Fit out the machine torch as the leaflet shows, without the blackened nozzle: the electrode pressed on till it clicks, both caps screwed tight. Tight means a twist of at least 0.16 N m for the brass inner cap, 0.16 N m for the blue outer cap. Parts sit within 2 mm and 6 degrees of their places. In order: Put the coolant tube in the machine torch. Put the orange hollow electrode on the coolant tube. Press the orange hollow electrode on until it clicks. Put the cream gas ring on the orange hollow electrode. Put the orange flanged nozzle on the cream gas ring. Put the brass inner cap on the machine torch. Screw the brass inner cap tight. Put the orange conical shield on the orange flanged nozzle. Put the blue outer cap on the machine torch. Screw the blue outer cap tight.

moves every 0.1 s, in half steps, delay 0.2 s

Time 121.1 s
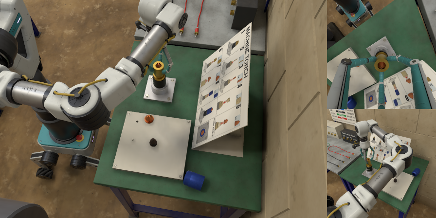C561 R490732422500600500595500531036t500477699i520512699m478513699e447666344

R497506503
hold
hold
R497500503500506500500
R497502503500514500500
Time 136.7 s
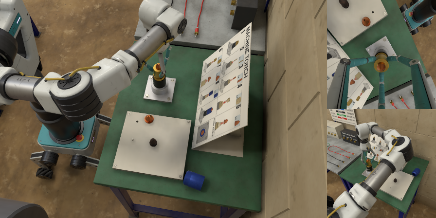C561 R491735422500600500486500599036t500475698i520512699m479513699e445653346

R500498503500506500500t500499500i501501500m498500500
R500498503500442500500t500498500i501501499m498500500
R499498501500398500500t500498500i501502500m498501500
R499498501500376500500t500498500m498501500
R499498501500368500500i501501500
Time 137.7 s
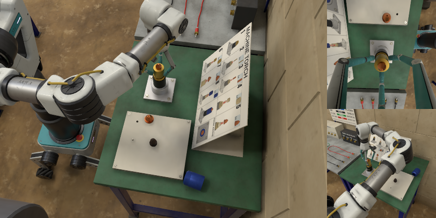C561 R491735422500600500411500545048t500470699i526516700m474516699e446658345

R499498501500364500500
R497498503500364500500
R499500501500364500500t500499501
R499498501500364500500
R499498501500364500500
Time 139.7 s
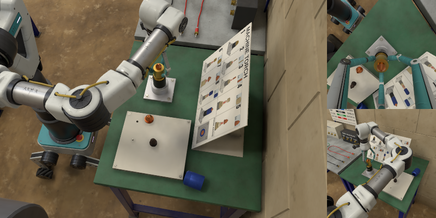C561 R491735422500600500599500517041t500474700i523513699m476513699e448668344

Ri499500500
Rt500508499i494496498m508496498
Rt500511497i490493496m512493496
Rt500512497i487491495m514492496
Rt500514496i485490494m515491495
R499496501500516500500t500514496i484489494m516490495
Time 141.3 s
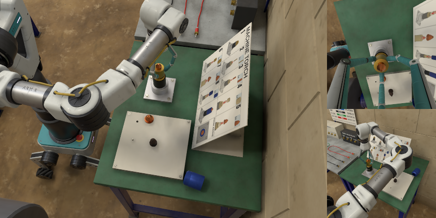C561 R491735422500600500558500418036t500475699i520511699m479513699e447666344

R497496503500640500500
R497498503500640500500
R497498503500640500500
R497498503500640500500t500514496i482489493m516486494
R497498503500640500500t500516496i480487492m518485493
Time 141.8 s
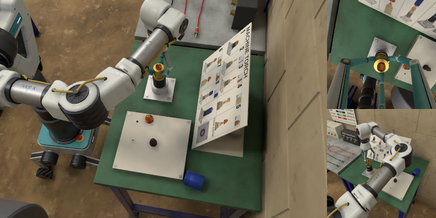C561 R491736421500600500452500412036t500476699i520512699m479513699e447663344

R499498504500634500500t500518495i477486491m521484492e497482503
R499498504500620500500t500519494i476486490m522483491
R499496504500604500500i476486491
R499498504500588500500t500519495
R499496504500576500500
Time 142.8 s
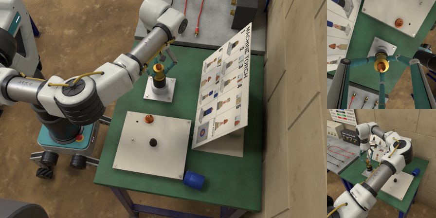C561 R491736421500600500407500537036t500476699i522510699m481514699e446658345

R499498501500498500500i473491490m517479492
hold
Ri472492490m515478492
hold
Ri475488490m519480491
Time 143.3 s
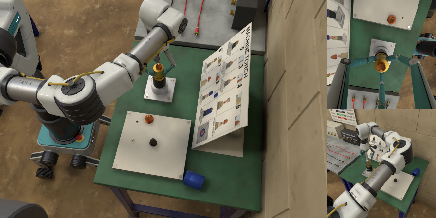C561 R491736421500600500411500546036t500476699i520511699m479513699e446658345

R499498504t500517495i478489492m519484492
Rt500508498i490495497m508492497
Rt500499500i500501500m499500500
Ri501501500m499500500
Rt500499500i501501500m498500500
Rt500498500i501501500m498500500
Rt500496500i502502500m497501500
Rt500494500i506504500m496503500
Ri505503500
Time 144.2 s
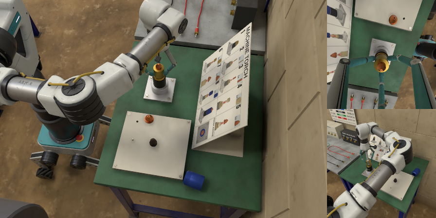C561 R491736422500600500411500545042t500472699i523513699m476514699e446658345

hold
Rm499500500
R499478501
R499452501
R497422500
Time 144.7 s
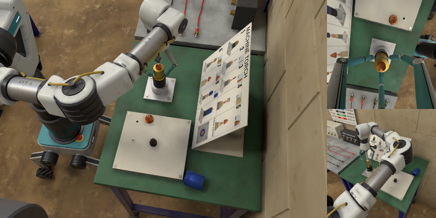C561 R491735422500600500411500545053t500467699i528517699m472516699e446658345

R494406495i499499500
R486416465500498500500
R477442427500496500500t500506499i492495498m508496498
R470488394500494500500t500503500i498499500m502499500
R465536378500494500500t500503500i496498500m504498500e448520392
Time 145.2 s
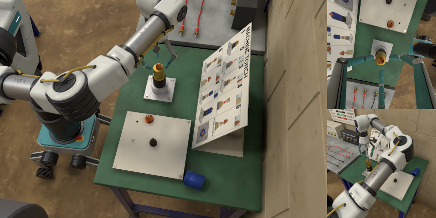C561 R489720417500600500411500545048t500469699i526515699m474515699e442651341

R467580382499494501500t500499501i502501501m498501501e451540397
R469608398499492501500t500503500i496497500m504498500
R473620415499492501500t500500501i502501501m499501501
R476622429
R481606444500494500500t500499500
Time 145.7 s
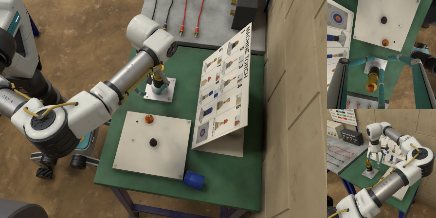C561 R483735393500600500408500540040t500472699i522513699m478513699e432659320

R487586464
R492554482
hold
R497508500
hold
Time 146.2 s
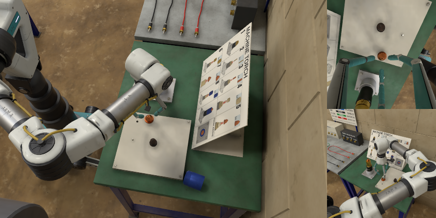C561 R480752385500600501407500538045t500471699i525514700m476514700e428668314

hold
hold
R497520503e501522496
R497542503497500500500t500502500i497498500m502498500
R497556503t500505500i495497500m504497500
R499550501i495497500m504497500
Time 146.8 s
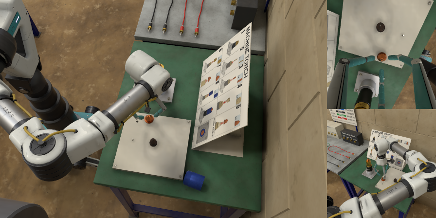C561 R480755385500600500407500538044t500472699i525514700m476514700e429670314

R497534503t500505500i495497500m505498500
R496518502t500505500i495497500m505498500
Rt500505500i495497500m505497500
Rt500501500i499500499m504497500
Rt500502499i496498498m503498499
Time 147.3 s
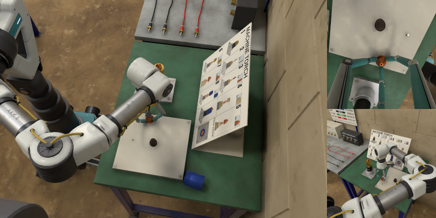C561 R480762385500600499407500538028t500479700i518510700m483510700e430673314

Rt500507498i490495497m507496497
Ri491495497
Ri492495498
R500484506m507496498
R500458511
R505422524t500505499
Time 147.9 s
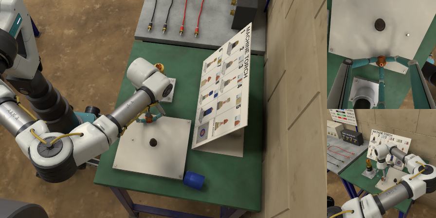C561 R480762385500600499407500538026t500480699i517510699m484509699e430674314

R509388541
R514366559e520440537
R517356573t500507498i491494497m509496497e528430553
R522356585t500508498i490493497m511495497
R525360597500500500500i490493496m511495496
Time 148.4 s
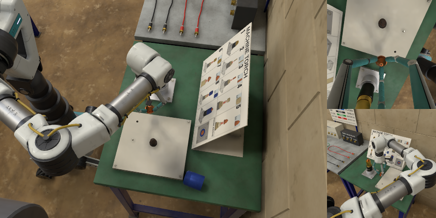C561 R482744392500600499407500538026t500480699i517510700m483509699e433663320

R527382609i489493496
R530412621
R527450612
R519488588
R511508553
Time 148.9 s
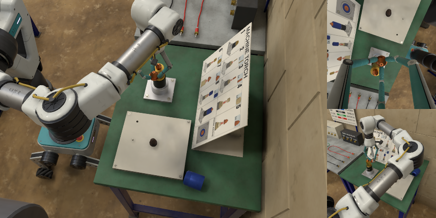C561 R488719413500600499407500538026t500480699i517509700m484510699e442652341

R504512525
hold
hold
hold
R499508501
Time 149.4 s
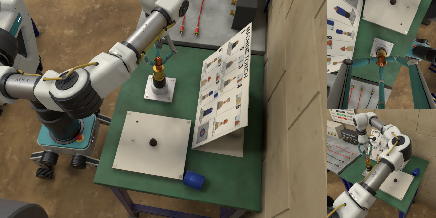C561 R491720422500600499407500538026t500480699i517509700m484510699e445653346

R499520501
R497528503
R497530503
R499526504
R499522501
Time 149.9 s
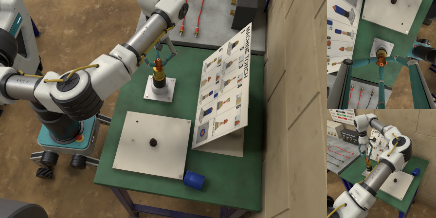C561 R491723422500600500407500538026t500480699i517509700m484510699e445654346

R499514501
hold
hold
hold
Rt500506498i492495497m508496497
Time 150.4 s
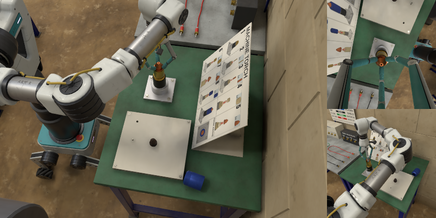C561 R491727422500600500407500538026t500480699i517510700m484510699e446657345

Rt500502499i497498499m503499499
R497498503t500499500i501500500m499500500
Rt500499500i501501500m499501500
Rt500498500i502501500m498501500
Rt500498500i502501500m498501500
Rt500496500i504502500m496502500
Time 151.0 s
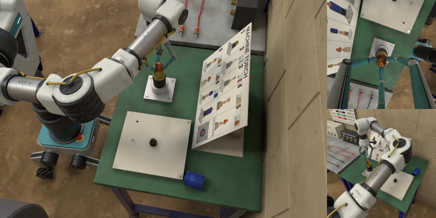C561 R491727422500600500407500538031t500478699i519511700m482511699e446657345

hold
Rm497501500
hold
R499494504t500497500i502502500m497501500
R499472501t500492500i507504500m493504500
R500446497500498500500t500487500i511507500m489507500
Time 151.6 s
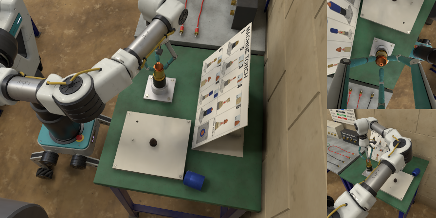C561 R491727422500600500407500538040t500474699i523513700m477513699e446657345

R505428477500492500500t500486500i512507499m488507500
R512430449501486501500m492505500
R522460409501476501500i504502500e474494443
R530494376502468504500e469516422
R535526356502460504500e467532415
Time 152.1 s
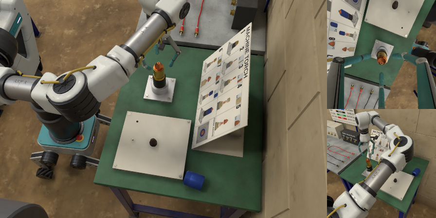C561 R492717417500600500406500533072t500457699i537521699m464521699e444653344

R535544350502454504500e468542419
R535552350503450506500e469548422
R535554353503448506500e471548435
R535554353504446504500e474544443
R537554354504446504500
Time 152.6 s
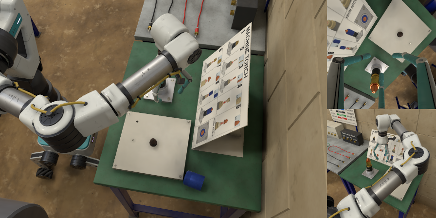C561 R499723387496600502400496503073t500457699i537522700m463521699e437658327

R537552351504446504500
R535554353503446503500
R535554353504450501500
R535554353504452501500
R533554359504458501500
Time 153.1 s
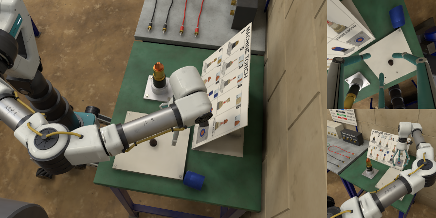C561 R508736352491600504408493461073t500457699i537522700m463521699e431669316

R529554371504466501500
R522552403503474500500
R513546436501482499500
R504530469
R500514489
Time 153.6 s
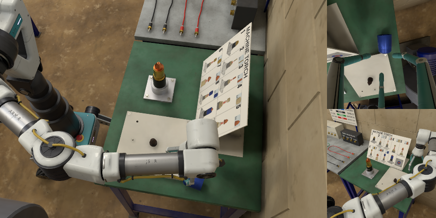C561 R514748327489599505420494440073t500457699i537522700m463521699e432676316

hold
hold
hold
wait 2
R497496503
R497494503
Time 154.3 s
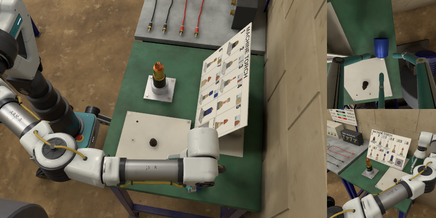C561 R514750325490599505421495439073t500457699i537522700m463521699e431676315

hold
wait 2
R496514504499498501500
R495532506499496501500
R493548507
R493552507t500503500i497499500m502499500
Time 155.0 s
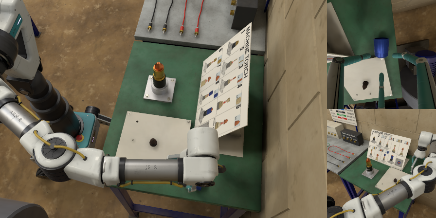C561 R514751325489599504421494438073t500457699i537522700m463521699e432677316

R492548506t500508500i493496500m507496500
R492542503t500512500i489494500m510494500
R494526503t500501500i498498500m502499500
Rt500500499i498498499m502499499
hold
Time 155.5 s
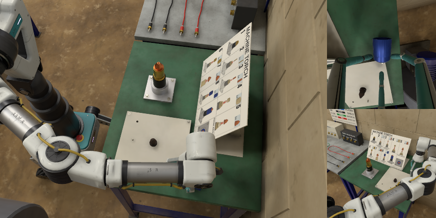C561 R513761326489599504422494438057t500465699i530519700m471517700e431682315

Rt500505500i496497500m503498500
Ri497498500
hold
Ri497497499
Ri497496499
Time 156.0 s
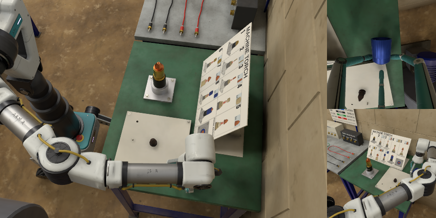C561 R513762326489599504422494437056t500464699i530519700m473516699e431682315

R496488502498500496500
R494470503497500489500
R493456505494500483500
R492448506492500482500e469466469
R493456505494500486500e475474477
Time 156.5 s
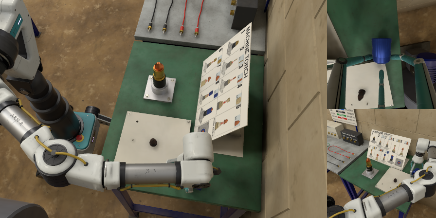C561 R513759326494600502422496438056t500464700i530519699m473516699e428680312

R494472503497500492500
R501490501
R511502497
R522504493
R527506492
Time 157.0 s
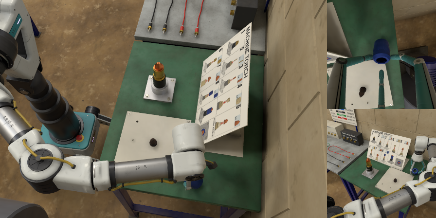C561 R513754326500600500422500438056t500464700i530519699m473516699e425676309

R531508490
R529510489
R524510492
hold
R504504501t500502500i499498500
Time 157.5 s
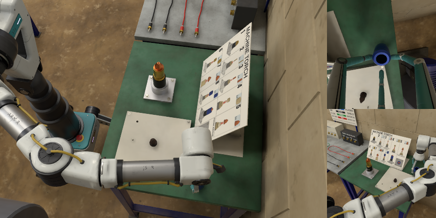C561 R519756324500600500422500438056t500464700i530519699m473516699e430678314

R501502501t500501500i499500500
R504504498t500499500i501500500m499501500
R511510497t500498500i502500500m498501500
R515512495t500497500i503500500m497502500
R518514495t500497500i503501500m497502500
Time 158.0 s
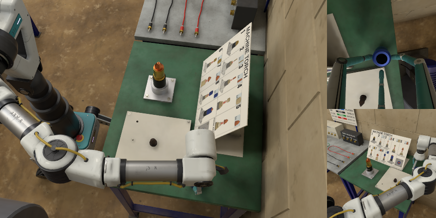C561 R521758323500600500422500437058t500463700i531520699m472516699e432679315

R515510495t500494500i505503500m492505500
Rt500496500i504502500m493504500
hold
hold
hold
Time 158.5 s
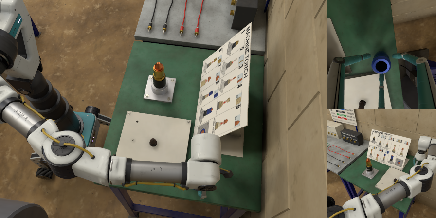C561 R524760321500600500422500438073t500457700i537522699m463521699e434681319

R499496504t500505500i496497500m504497500
hold
R500496506t500505500i496497500m504498500
Rt500505500i496498500m504498500
Rt500505500i496498500m504498500
Rt500505500i496498500m504498500
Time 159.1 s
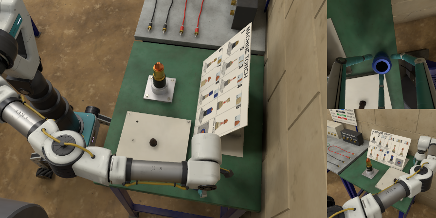C561 R525760322500600500422500438061t500464700i532518699m468518699e435681319

Rt500505500i496497500m504498500
Rt500505500i500499500m504498500
Rt500501500i501500500m504498500
Rt500503499i495497499m503498499
Rt500510497i486492497m511493497
Rt500517495i480488494m518489494
Rt500518495i478487493m521487493
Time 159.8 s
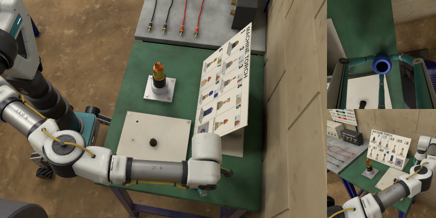C561 R525760322500600500422500438050t500470699i528516699m473516699e435681319

Rt500516496i479487494
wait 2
R496470504500492500500
R495438509500480500500
R488400527500462500500
R481378550500444500500
